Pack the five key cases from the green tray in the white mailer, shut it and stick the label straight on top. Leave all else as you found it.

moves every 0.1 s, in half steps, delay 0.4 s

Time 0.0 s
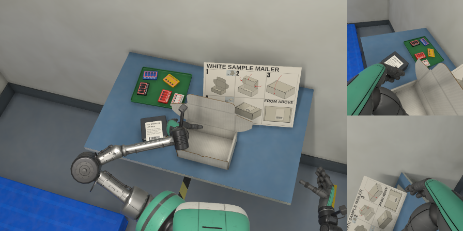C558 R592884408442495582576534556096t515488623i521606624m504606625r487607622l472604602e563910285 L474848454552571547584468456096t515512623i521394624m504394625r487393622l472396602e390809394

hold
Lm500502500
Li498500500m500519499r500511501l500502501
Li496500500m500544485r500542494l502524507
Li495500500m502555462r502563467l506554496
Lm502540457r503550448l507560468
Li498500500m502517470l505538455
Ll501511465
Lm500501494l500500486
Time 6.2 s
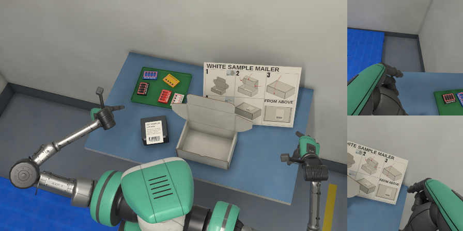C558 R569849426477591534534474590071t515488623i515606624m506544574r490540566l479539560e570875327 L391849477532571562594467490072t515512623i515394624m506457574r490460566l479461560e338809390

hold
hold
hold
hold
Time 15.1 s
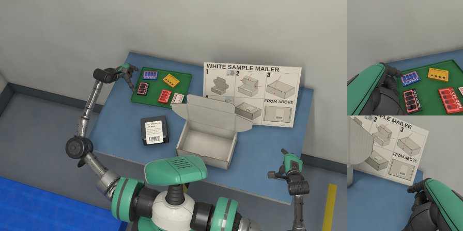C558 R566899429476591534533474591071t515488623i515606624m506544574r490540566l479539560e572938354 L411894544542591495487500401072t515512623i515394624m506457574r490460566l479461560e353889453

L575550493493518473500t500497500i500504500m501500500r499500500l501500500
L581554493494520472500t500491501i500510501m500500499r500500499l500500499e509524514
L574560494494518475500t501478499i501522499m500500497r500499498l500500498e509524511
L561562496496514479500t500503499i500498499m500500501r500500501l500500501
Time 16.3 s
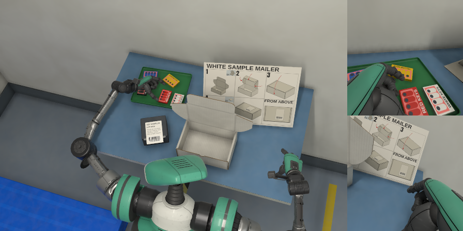C558 R566899430476591534533474591071t515488623i515606624m506544574r490540566l479539560e572938354 L438917541565573477467501406057t515502624i516404625m506457574r490460566l479461560e355901457

L510536499
L511532497
L510528496
L508520497
L504512499
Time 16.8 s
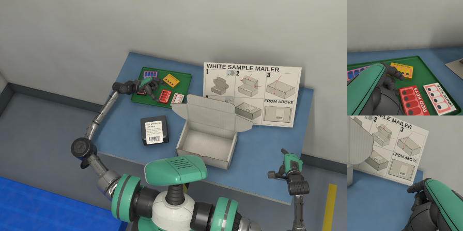C558 R566899429476591534533474591071t515488623i515606624m506544574r490540566l479539560e572938354 L438920541565573477467500406057t515502624i516404625m506457574r490460567l479461560e355902457

Lt498499500
Li499500500
Lt496499500
R500500500 Lt496496500i499504500
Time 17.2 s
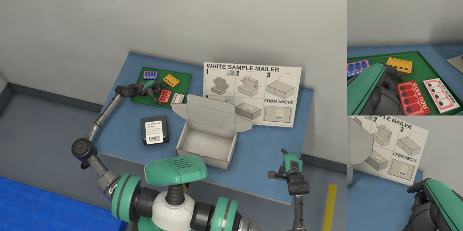C558 R566899429476591534533474591071t515488623i515606624m506544574r490540566l479539560e572938354 L440926540565573478467501406058t517503624i516404625m506457574r490460567l479461560e355904457

Lt497490500i499510500
Lt497496501i499503501
L501506499t497491501i499508501m500500498r500500498l500500498
Lt498489500i500511500m500500497r500500497l501500497
Lm500500497r500500497
Lm500500497r500500497l501499497
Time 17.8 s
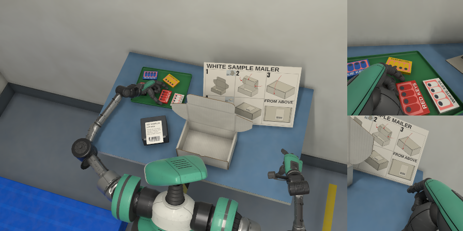C558 R566899429476591534533474591071t515488623i515606624m506544574r490540566l479539560e572939354 L441926540565573478467501406053t518500624i516408625m506457574r490460567l479461560e355904457

Lt497490500i499510500m500500497r500500497
L500504500
L500490500t497489500m500500497r500500497l500500498
L500474500
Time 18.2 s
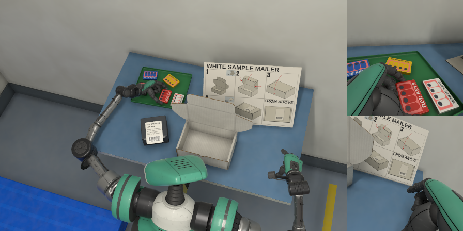C558 R566900429476591534533474591071t515488623i515606624m506544574r490540566l479539560e572939354 L441926540565573478467501406048t518497624i516411625m506456571r490460564l479461557e355904457

L500458500t500489500i501510500m500500497r500499497l500500498
L500456497e503480500
L500472497m500500497r500499498l500499498
hold
